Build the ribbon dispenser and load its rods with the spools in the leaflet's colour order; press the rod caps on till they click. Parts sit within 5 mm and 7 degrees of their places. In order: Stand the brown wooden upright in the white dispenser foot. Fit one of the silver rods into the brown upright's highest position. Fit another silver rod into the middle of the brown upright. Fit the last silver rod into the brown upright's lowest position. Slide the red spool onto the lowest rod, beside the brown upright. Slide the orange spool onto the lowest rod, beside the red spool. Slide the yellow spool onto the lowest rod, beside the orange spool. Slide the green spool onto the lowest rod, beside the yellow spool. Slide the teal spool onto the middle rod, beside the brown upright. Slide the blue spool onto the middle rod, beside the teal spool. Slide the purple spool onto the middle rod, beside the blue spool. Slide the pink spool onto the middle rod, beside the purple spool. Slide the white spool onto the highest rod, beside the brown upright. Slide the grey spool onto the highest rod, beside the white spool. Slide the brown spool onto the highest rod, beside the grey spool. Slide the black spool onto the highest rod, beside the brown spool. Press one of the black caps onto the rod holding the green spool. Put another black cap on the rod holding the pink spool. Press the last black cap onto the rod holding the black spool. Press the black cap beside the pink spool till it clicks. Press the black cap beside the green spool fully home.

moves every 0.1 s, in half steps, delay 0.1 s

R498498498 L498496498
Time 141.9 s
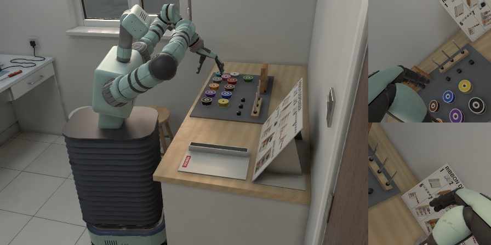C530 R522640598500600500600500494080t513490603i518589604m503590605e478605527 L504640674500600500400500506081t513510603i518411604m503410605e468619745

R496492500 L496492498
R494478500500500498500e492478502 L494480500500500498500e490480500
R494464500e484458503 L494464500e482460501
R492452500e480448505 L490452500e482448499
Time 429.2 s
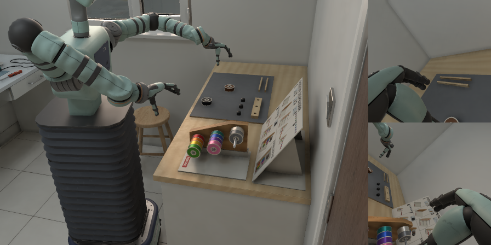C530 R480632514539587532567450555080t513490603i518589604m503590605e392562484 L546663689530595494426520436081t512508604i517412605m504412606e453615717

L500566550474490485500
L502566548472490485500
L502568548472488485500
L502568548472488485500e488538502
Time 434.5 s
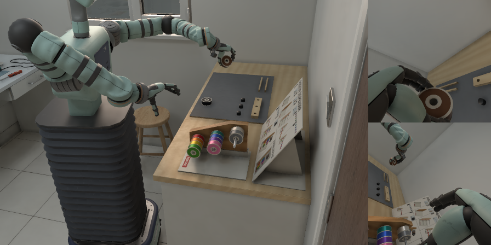C530 R480632514539587532567450555080t513490603i518589604m503590605e392562484 L545650651510594532411523460050t513491604i518430605m503428605e476613689

L498496502
L498496504t500486499
hold
L498496504
hold
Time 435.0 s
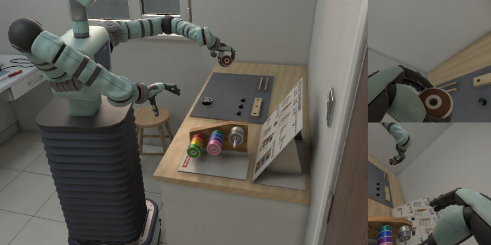C530 R480632514539587532567450555080t513490603i518589604m503590605e392562484 L545650651510594532411523460050t513491604i518430605m503428605e476613689

hold
hold
B501497497
B505490485
B510479469
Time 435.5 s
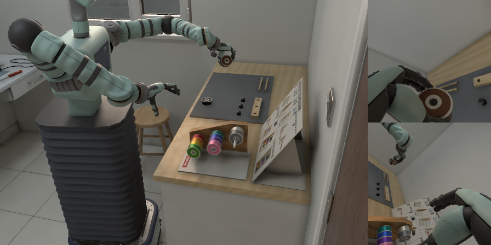C530 R480632513539587532567450555080t513490603i518589604m503590605e391562484 L545649651510594531411523460050t512491604i518430605m503428605e476613689

B514468455
B517460444
B519455436
B520453433
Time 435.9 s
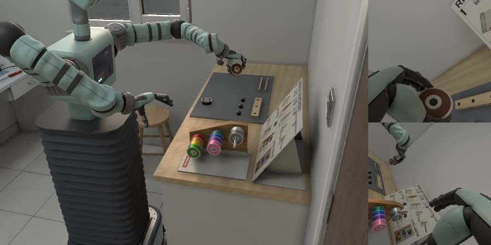C530 R474632494542587527573450548080t513490603i518589604m503590605e381562471 L554650624513595530407522470050t512491604i518430605m503428605e491613663

B519454434
B517458440
B515465450
B512474464
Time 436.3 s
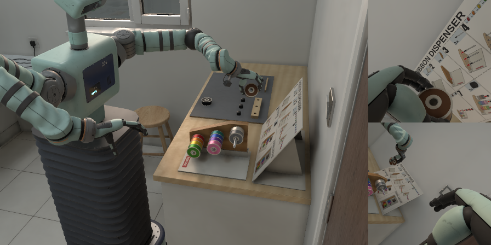C530 R455633452547586518581450530080t513490603i518589604m503590605e361562454 L561649562520594527403523491050t512492604i518430605m503428605e507612621

B507486479
hold
hold
hold
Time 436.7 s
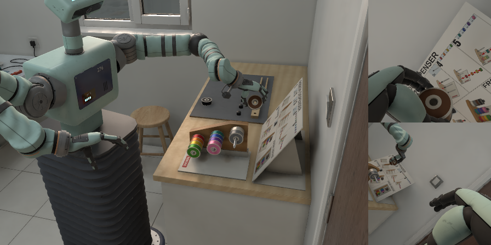C530 R446633439548586515583450524080t513490603i518589604m503590605e353562449 L560649541522594526403523498050t512492604i518430605m503428605e511613605

hold
hold
hold
hold
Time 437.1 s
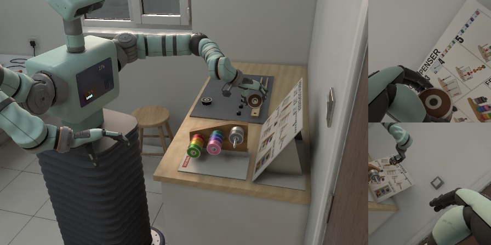C530 R447632442548587514583450524080t513490603i518589604m503590605e354562449 L560649544521594525403523498050t512492604i518430605m503428605e511613605

hold
hold
L486508488508502500500
L471522465520506501500
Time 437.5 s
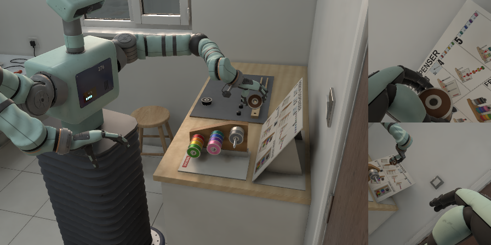C530 R446632441548587514583450524080t513490603i518589604m503590605e354562449 L560649543522594525403523498050t512492604i518430605m503428605e511613605

L462530451526508503500
L458534445530508503500
L456536444532508503500
L456536446530508501500
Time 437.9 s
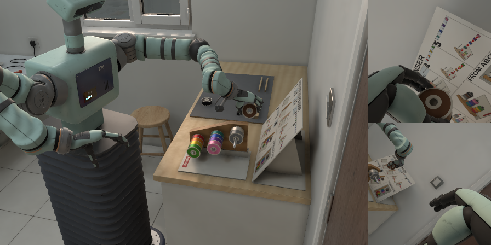C530 R447632441548587514583450524080t513490603i518589604m503590605e354562449 L554655535521590538402521506050t512492604i518430605m503428605e511616592

L456536448530510501500
L456538448532510503500
L456538446530508503500
L456536448528508503500
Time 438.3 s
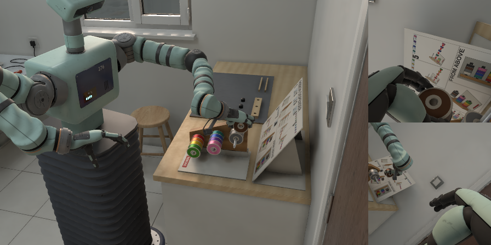C530 R446632441548587514583450524080t513490603i518589604m503590605e354562449 L544665521523576560403515518050t512492604i518430605m503428605e506621573

L461530457524508503500
L471520469518506501500
L484510485510504500500
hold
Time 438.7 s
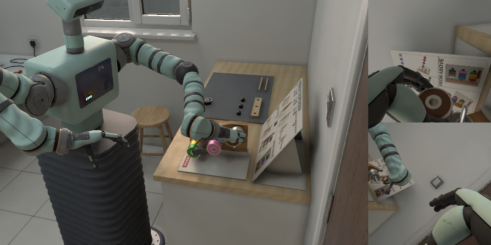C530 R446633441548587514583450524080t513490603i518589604m503590605e354562449 L536671511525564572404509525050t512492604i518430605m503428605e497626558

hold
hold
L502524504500500498500
L504552504504498498500
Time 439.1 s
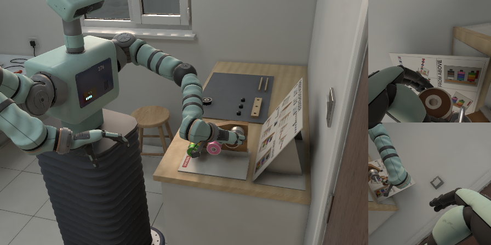C530 R447632441548587514583450524080t513490603i518589604m503590605e354562449 L536672511526563573404509526050t512492604i518430605m503428605e496626557

L506562508506496498500
L508558512504496498500
L509532524
L509508536
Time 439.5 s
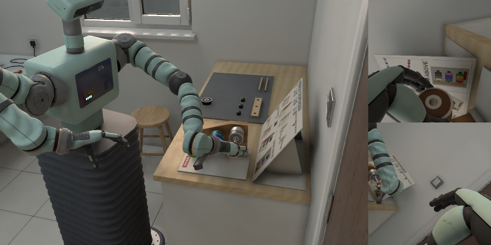C530 R446633441548587514583450524080t513490603i518589604m503590605e354562449 L537685512524560576403509524050t512492604i518430605m503428605e491634554

L507498540i499508500m501506499
L507496540e525492533
L510494548e531490541
L512492558
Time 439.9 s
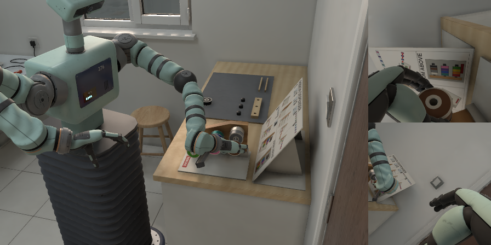C530 R447632441548587514583450524080t513490603i518589604m503590605e354562449 L539686520525560576403509524050t512491604i517430605m504428605e496634561

L510494552
L509496538
L503496522
L500496508
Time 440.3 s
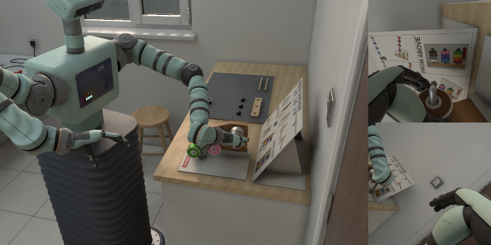C530 R447632441548587514583450524080t513490603i518589604m503590605e354562449 L542686530525560576403509524050t512491604i517430606m504428605e502633572

hold
hold
hold
Lt501486499
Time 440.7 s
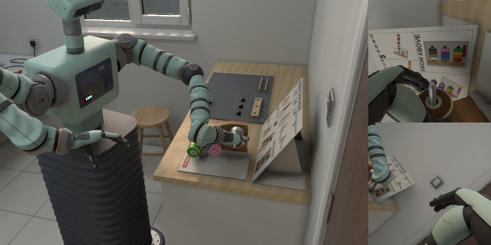C530 R446633441548586514583450524080t513490603i518589604m503590605e354562449 L542686530525560576403509524050t512492604i517430606m504428605e503632572

Lt501493500i500504500m500503500
Lt500501500i500499500m500499500
hold
Lt500501500i500498500m500498500
Lt500502500i500498500m500498500
Lt500503500i500497500m500497500
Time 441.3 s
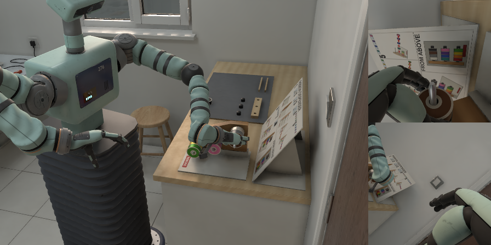C530 R446632441548586514583450524080t513490603i518589604m503590605e354562449 L542686531525560576403509524054t513494604i517428606m504427605e503632572

Lt500506500i500495500m500495500
Lm500496500
Li500497500
hold
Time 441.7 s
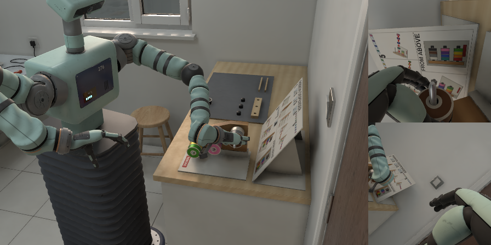C530 R446632441548587514583450524080t513490603i518589604m503590605e354562449 L542686531525560576403509524064t513499605i518423606m504422605e503632572

L494486492
L489470472
L485456463
L487446468498500500500
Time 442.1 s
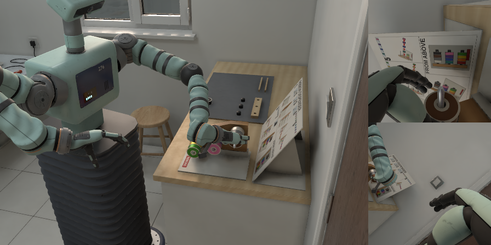C530 R447632441548587514583450524080t513490603i518589604m503590605e354562449 L541682526525560576403509524065t513500604i518422606m504422605e502631570

L498448488488498500500
L513458518478494501500
L525468541470494501500
L528474549466494501500
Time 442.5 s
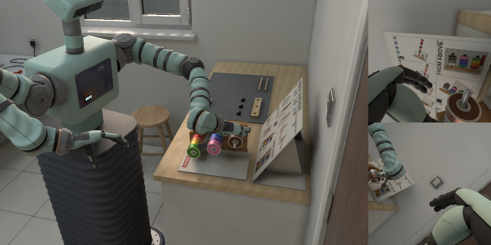C530 R446633441548586514583450524080t513490603i518589604m503590605e354562449 L541673524523567571403511521065t513500604i518422606m504422605e504626571

L528476551466492503500
L526476549466492503500
L526478547466492501500
L526478547466492501500
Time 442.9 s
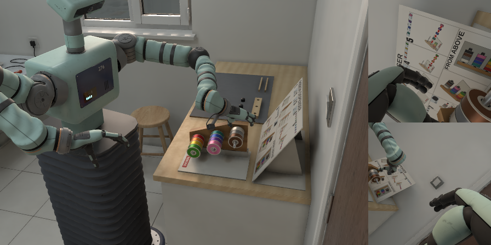C530 R447632441548586514583450524080t513490603i518589604m503590605e354562449 L547668534519583552402514513065t513500604i518422606m504422605e510622588

L526478547466492501500
L528478549466492501500
L528478549466492503500
L526480549466494503500
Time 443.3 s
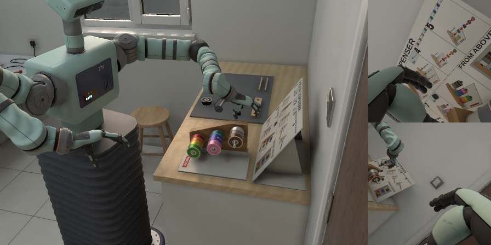C530 R446632441548586514583450524080t513490603i518589604m503590605e354562449 L553664543516594529401516503065t513500604i518422606m504422605e511620605

L526480551466494501500e487488576
L528478551466492501500e486484568
L525480545470494501500
L519484537474496501500
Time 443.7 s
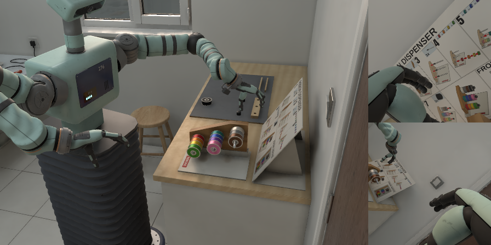C530 R447632441548586514583450524080t513490603i518589604m503590605e354562449 L560660554514599502401514493065t513500604i517422606m504422605e508617622

L511488522484496499500
L504492510494498500500
L500496502
hold
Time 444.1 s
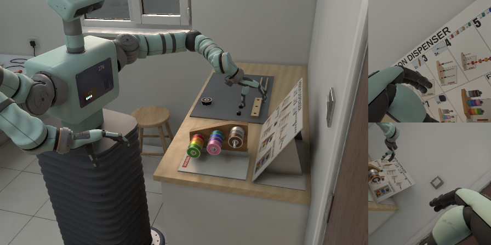C530 R447632442548587514583450524080t513490603i518589604m503590605e354562449 L563658558514599492401513490065t513500604i517422606m504422605e506616629

hold
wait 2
L498498500
hold
L498498500
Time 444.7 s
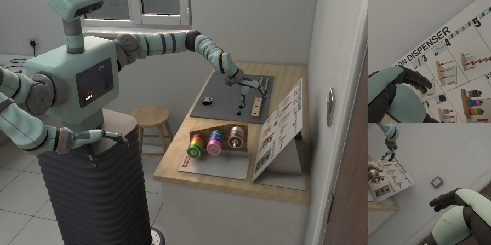C530 R447632441548587514583450524080t513490603i518589604m503590605e354562449 L563659558514599492401513490065t513500604i517422606m504422605e506616629

hold
hold
B499500501
B494503510
B485507525
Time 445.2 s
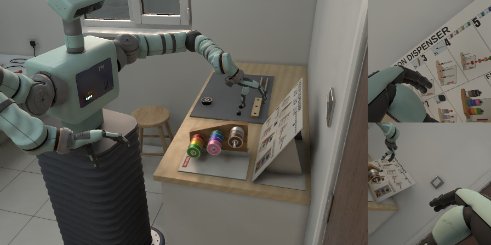C530 R447633442548587514583450524080t513490603i518589604m503590605e354562449 L562659558514599493401513490065t513500604i518422606m504422605e506616629

B476511540
B468515553
B462517562
B459518566
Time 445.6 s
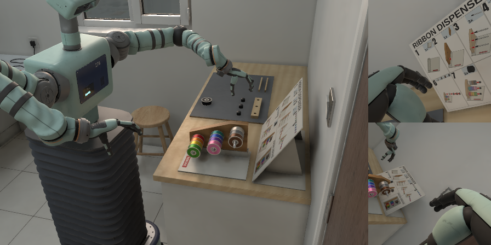C530 R454632460546587521579450535080t513490603i518589604m503590605e359562454 L553659591515599495404513476065t513500604i518422606m504422605e490616650

B459517566
B462516561
B469514551
B477511538
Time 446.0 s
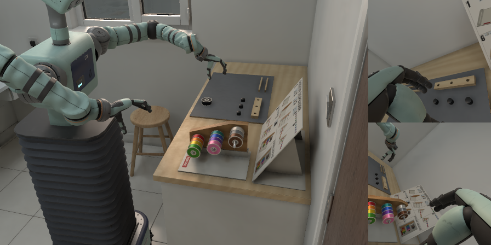C530 R458632488541587529571450550080t513490603i518589604m503590605e368562463 L530659636516599497410513458065t513500604i517422606m504422605e457616681

B486506523
hold
hold
hold
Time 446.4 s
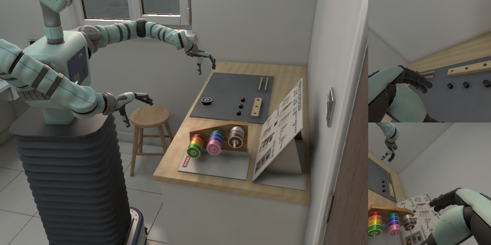C530 R459632496539587531568450554080t513490603i518589604m503590605e371562467 L522659648516599498413513453065t513500604i517422606m504422605e443616691

hold
hold
hold
hold
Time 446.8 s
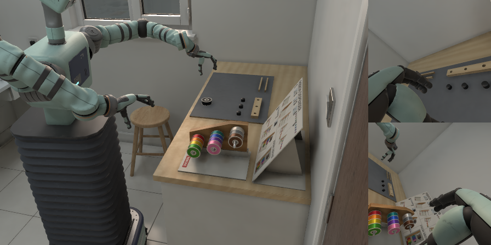C530 R460633495539587532568450554080t513490603i518589604m503590605e370562467 L523659647515599498413513453065t513500604i518422606m504422605e443616691

hold
hold
L495518516490498496500t500505500i500495500m500495500
L489542534480494491500t500510499i500490499m500490500
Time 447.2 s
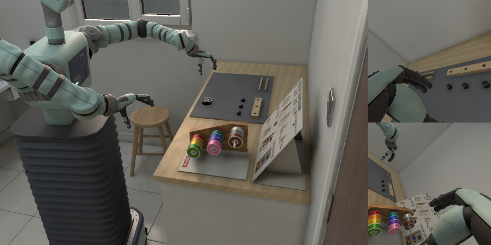C530 R460632495539587531568450554080t513490603i518589604m503590605e371562467 L523659647516599497413513453066t513500605i518422606m504421605e443616691

L486556546474492489500
L486562552470492487500i500495499
L486566554468492485500
L486568552468492485500
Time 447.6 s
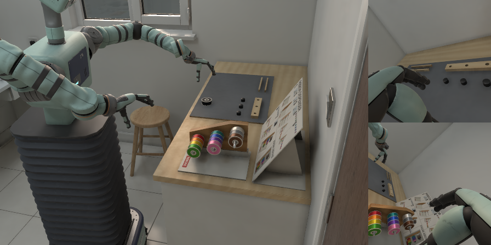C530 R459632495539587531568450554080t513490603i518589604m503590605e370562467 L520673656525594479417510446081t513509604i518412605m504412605e434621699

L488568550470492485500
L488566550470490485500
L486566550468490487500
L486566550468492487500
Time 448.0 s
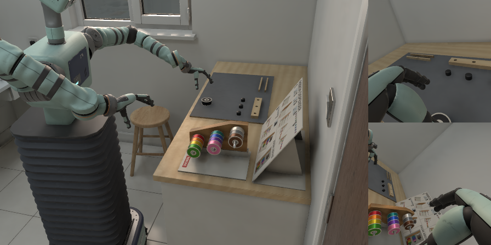C530 R459632495539587531568450554080t513490603i518589604m503590605e371562467 L519688667537584460422505438081t513510603i518412605m504412605e424627704

L487556542474494487500
L489544532480494489500e478538499
L493522518e490520498
hold
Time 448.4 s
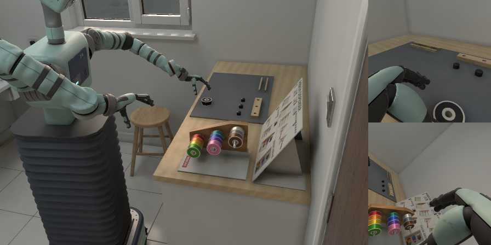C530 R459632495539587531568450554080t513490603i518589604m503590605e371562467 L516699675545573448425500434081t513510603i518412605m504412605e417636706

hold
hold
hold
hold
L504512492t500492501i500506501m500505500
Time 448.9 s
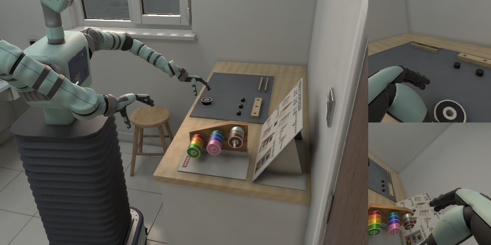C530 R459632495539587531568450554080t513490603i518589604m503590605e371562467 L516699675545573448425500434081t513510603i518412605m504412605e416637705

L513526484
L515532480t500493500i500506500m500505500
L513532480t500495500i500504500m500505500
L513528482t500495500i500504500m500505500
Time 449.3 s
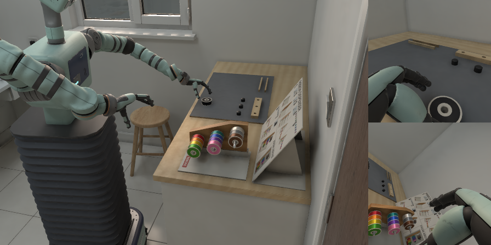C530 R459632495539587531568450554080t513490603i518589604m503590605e371562467 L519705673545573448425500434072t513502604i517418605m504416605e418642702

L511524484t500494500i500505500m500505500
L504514490t500495500m500505500
Lt500495500i500504500m500505500
L498498500t500495500i500505500m500505500
